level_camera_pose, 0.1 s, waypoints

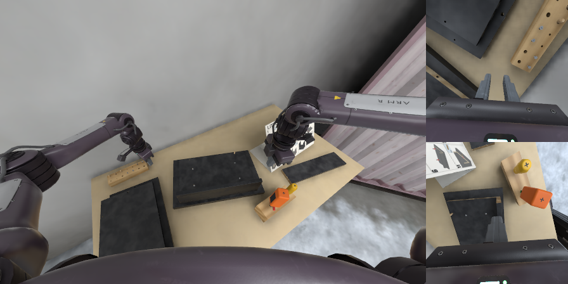R 230 493 301, 1 100 0, 17 0 -98, 0. L -347 657 409, 0 100 0, -80 0 61, 24. Base. Head 0 50. Camera 1532, 0 77 64, 100 0 0
R558623325501600500517500402000 L413664352500600500420500561024 B500500500 E500500

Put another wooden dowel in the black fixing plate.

R558629325500600500518500402000 L413670352500600500420500561024 E499501
